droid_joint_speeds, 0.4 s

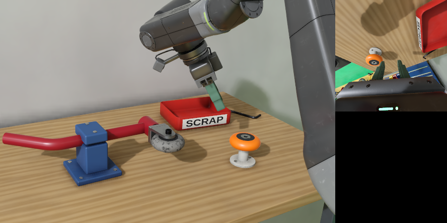R joints -11 38 73 -25 86 -48, 575 -58 124, -18 -45 -87, 90 -43 4, 36. Torso joints 380. Base. Camera -215 488 476, 82 -43 -37, -45 -89 4

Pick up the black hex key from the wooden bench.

[0.49, 0.38, -0.69, 0.36, 0.03, 0.03, 0.75, 0.000, 0.000, 0.000, 0.000]
